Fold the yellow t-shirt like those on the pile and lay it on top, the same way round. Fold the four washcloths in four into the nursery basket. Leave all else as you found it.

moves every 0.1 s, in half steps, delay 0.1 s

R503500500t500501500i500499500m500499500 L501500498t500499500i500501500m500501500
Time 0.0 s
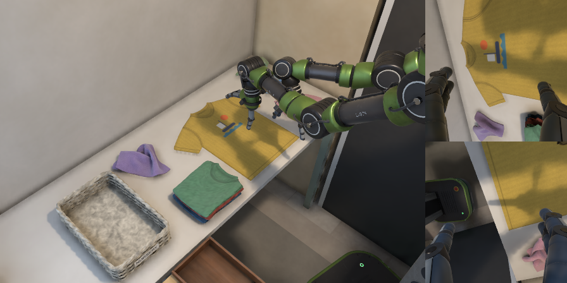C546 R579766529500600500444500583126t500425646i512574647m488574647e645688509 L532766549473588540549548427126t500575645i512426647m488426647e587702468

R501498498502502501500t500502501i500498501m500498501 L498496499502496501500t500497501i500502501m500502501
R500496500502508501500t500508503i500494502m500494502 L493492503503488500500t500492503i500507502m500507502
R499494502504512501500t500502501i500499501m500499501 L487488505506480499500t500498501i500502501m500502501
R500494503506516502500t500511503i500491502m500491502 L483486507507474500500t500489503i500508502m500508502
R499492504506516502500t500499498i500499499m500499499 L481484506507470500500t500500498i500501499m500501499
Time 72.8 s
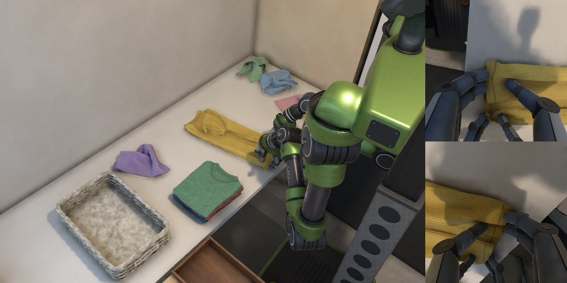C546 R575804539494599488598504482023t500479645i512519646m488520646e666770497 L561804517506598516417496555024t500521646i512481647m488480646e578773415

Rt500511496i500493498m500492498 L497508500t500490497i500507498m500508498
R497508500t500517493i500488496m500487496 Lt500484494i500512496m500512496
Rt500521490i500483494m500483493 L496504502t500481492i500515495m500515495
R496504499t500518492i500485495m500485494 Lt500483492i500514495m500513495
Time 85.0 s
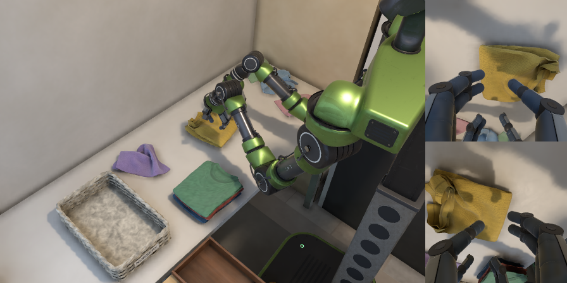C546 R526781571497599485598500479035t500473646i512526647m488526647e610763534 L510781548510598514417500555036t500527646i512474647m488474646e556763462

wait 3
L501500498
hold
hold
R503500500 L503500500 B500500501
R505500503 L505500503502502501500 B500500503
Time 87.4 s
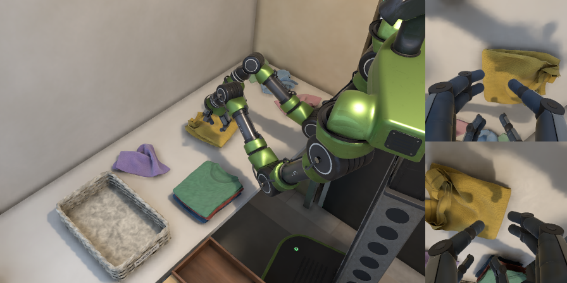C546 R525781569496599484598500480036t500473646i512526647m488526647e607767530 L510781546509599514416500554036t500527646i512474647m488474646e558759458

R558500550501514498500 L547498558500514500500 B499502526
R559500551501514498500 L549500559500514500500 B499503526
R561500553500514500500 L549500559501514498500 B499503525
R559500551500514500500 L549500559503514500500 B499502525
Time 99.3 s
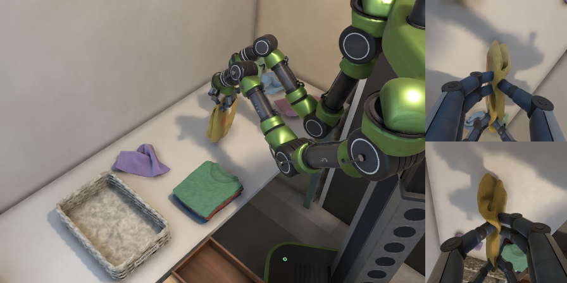C546 R526753569481598492592514463001t500492643i512510645m488509645e604750517 L513753545496598520413487547002t500510643i512490645m488491645e568727452

R506458475497480493500 L528458464496474495500
R506468475497480493500 L529470462499474494500
R505478472497478493500 L529480462499472494500
R503486471498478496500 L528486461499472494500
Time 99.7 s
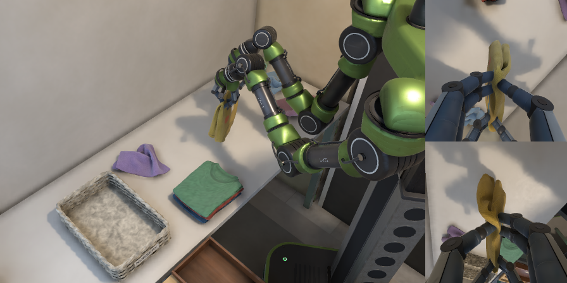C546 R527746565486598489596510472000t500492643i512510645m488509645e599748521 L517746540496598518407490536002t500510643i512490645m488491645e570728452

R501490467498474496500 L528490461499470494500
R501494464498472496500 L527494458499468494500
R499494460499470494500 L528496456499466494500
R498496457499468494500 L529496455499464494500
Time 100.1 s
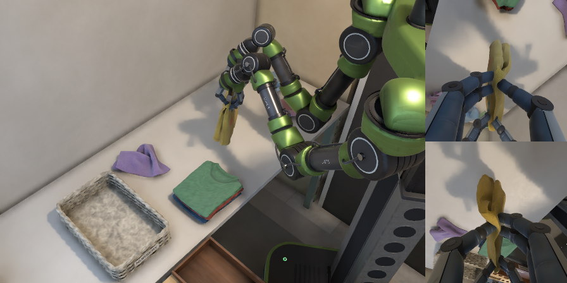C546 R527744561490599486598508484000t500492643i512510645m488509645e598748522 L521744534496598518403493521002t500510643i512490645m488491645e572730451

R497496456499466494500 L531496453501464496500
R497496456500464497500 L530498450501464496500
R496498453500462497500 L530498450501464496500
R496498451500462497500 L529498452499464494500
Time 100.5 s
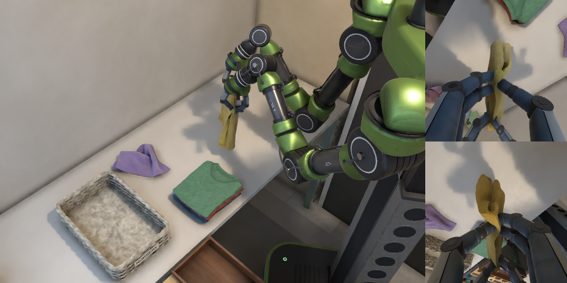C546 R527744554496599485600505502000t500492643i512510645m488509645e596747522 L525744528496598517400495503002t500510643i512490645m488491645e575732448

R496498451500464497500 L529498452499464494500
R494498449498464499500 L528498454501466496500
R494498449500466500500 L527498455501468496500
R494498449499466502500 L527500455501472496500
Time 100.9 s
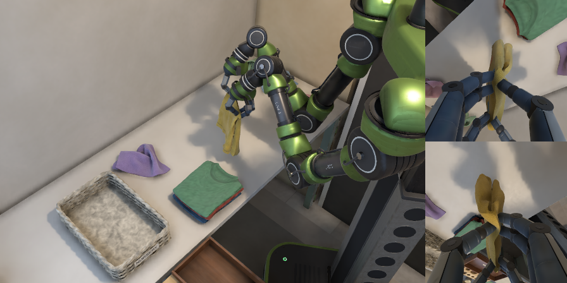C546 R526744547500599484598503521000t500492643i512510645m488509645e594747521 L530743521495598517401498484002t500510643i512490645m488491645e577734446

R494500449499466502500 L525500457501474498500
R494500447499466504500 L525502457504476501500
R493502441499464504500 L525504454509474504500
R490502437500464507500 L525504454511476508500
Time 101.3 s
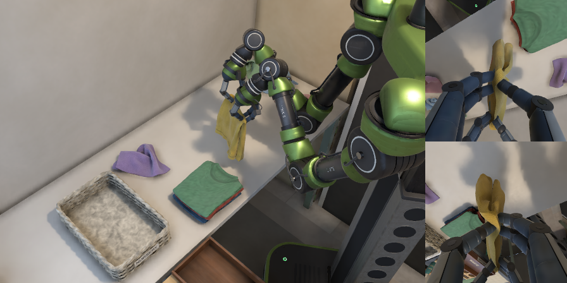C546 R525743540502599484592504538000t500492643i512510645m488509645e593747520 L533743514494598517405499470002t500510643i512490645m488491645e579737443

R488504433500462510500 L525504451515476510500
R489504431500462510500 L525504451518476513500
R488506433499462512500 L523506453520476514500
R489504436500466510500 L524506456520478517500
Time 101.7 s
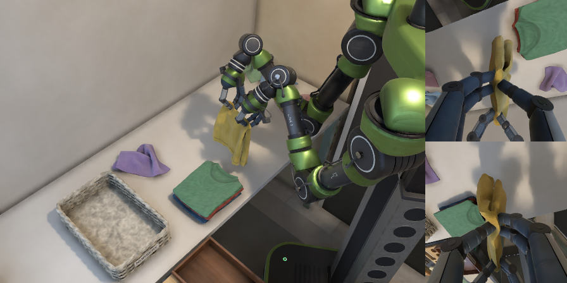C546 R523744530501599485583507555000t500492643i512510645m488509645e593747517 L536744508487596523409498458002t500510643i512491645m488491645e583741436

R490504441500468510500 L520506461518480515500
R491504450500474510500 L517506465517484514500
R493504461500478507500 L514506473514488512500
R496504471498484506500 L511504481510492510500
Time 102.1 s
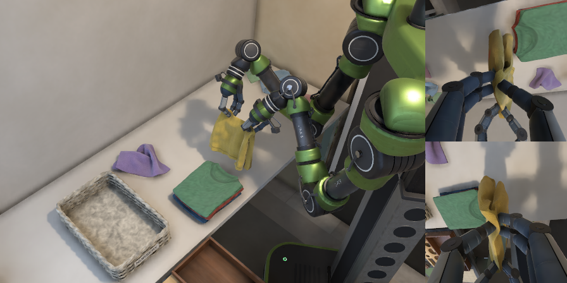C546 R521745521499599485571511569000t500492643i512510645m488509645e594748515 L539745502476592531415495448002t500510643i512491645m488491645e588745427

hold
hold
L502500497
hold
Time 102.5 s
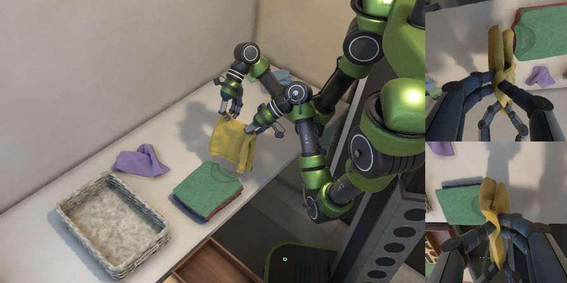C546 R520745518497599485566513574000t500492643i512510645m488509645e594748514 L540745500471590534417494444002t500510643i512491645m488491645e590747423

hold
hold
hold
R501500498502500501500
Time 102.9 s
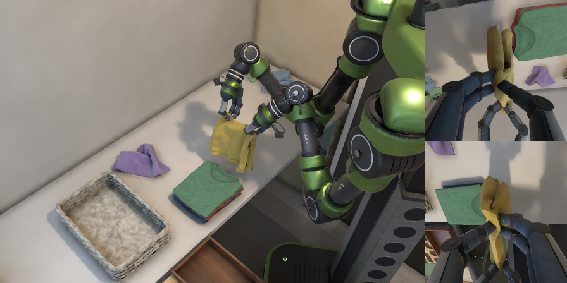C546 R520745518497599484566513574000t500492643i512510645m488509645e594748514 L540745499471590534417494444002t500510643i512491645m488491645e590747423

L502500497
hold
hold
hold
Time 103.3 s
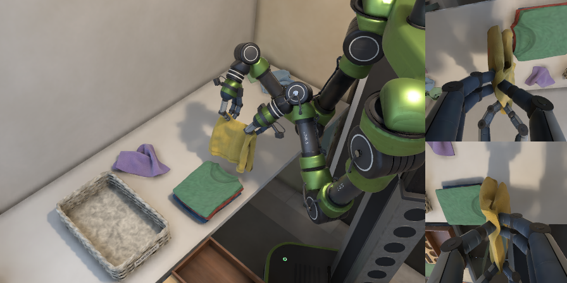C546 R520745518497599485566513574000t500492643i512510645m488509645e594748514 L540745499471590534417494444002t500510643i512491645m488491645e590747423

hold
hold
hold
hold
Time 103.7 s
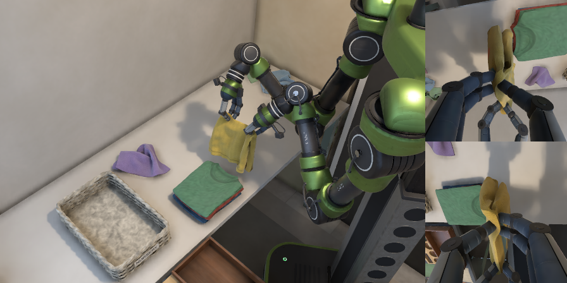C546 R520745517497599485566513574000t500492643i512510645m488509645e594748514 L540745499471590534417494444002t500510643i512491645m488491645e590747423

hold
hold
hold
R498502496501500498500 L500502497501498498500
R496504492502500497500 L496504492502498497500
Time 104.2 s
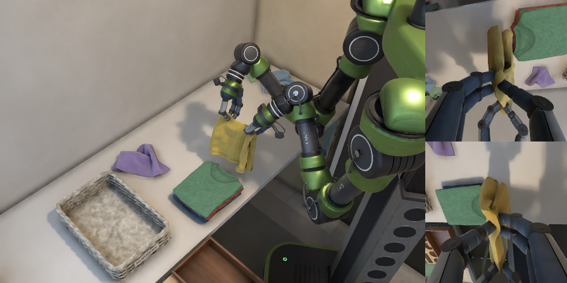C546 R520745518497599485566513574000t500492643i512510645m488509645e594748514 L540745499471590534417494444002t500510643i512491645m488491645e590747423

R489510485503498495500 L490510486502496494500
R485514480506498492500 L485514480503496492500
R478518475507496490500 L480518473502494490500
R475522470508496489500 L475522470504494488500
